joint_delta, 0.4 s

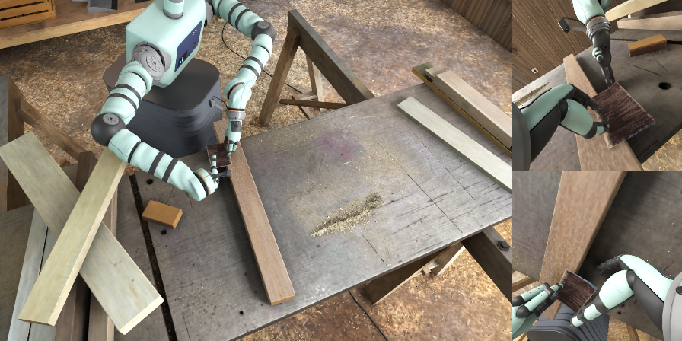R joints 60 98 -63 87 -69 100 -147, 440 -386 57, -33 92 -20, 7 -19 -98, 81, tips 13 -11 103, 18 90 104, 6 87 105. L joints 110 4 -81 73 87 -51 68, 437 -292 46, -27 -22 -94, -64 77 1, 9, tips 13 -25 104, 13 -56 105, 5 -36 58. Torso joints 112. Camera 828 -970 1002, -22 54 -81, 92 39 0

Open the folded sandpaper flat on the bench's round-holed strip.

R455564500551590409562500t500500500i500501499m497521494 L501499500500501499501502t500502501i500499501m500500503
